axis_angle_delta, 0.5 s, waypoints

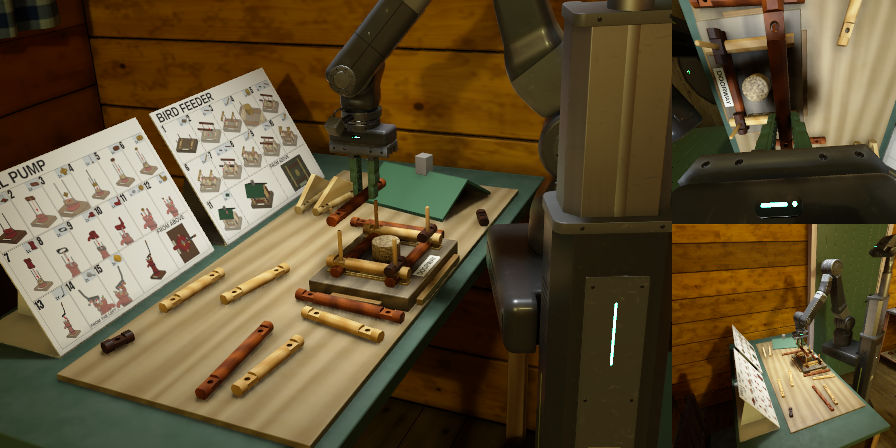R 207 341 152, 0 0 -100, 39 92 0, 19. Base. Camera -1163 256 669, 92 10 -39, 8 -100 -6

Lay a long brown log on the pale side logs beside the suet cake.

position: 0.0 0.0 -0.8; gripper: 1.6
base: 0.0 0.0 0.0
